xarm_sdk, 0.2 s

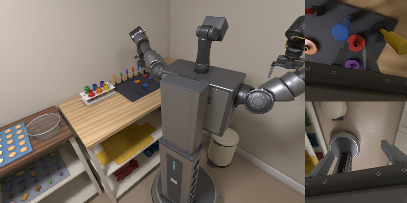R 427 -310 272, 0 0 -100, 0 -100 0, 110. L 411 724 56, 0 0 -100, 99 -16 0, 34. Base. Camera -635 -289 754, 60 54 -59, 63 -77 -7
right.set_servo_cartesian([426.5, -310.2, 271.6, -180.0, 0.0, 0.0])
right.set_gripper_position(850)
left.set_servo_cartesian([411.2, 724.2, 55.8, -179.8, 0.2, 80.9])
left.set_gripper_position(261)
base.move(0.0, 0.0, 0.0)

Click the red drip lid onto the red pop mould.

right.set_servo_cartesian([426.7, -310.0, 271.5, -180.0, 0.0, 0.0])
left.set_servo_cartesian([410.9, 724.1, 53.6, -180.0, 0.1, 81.0])
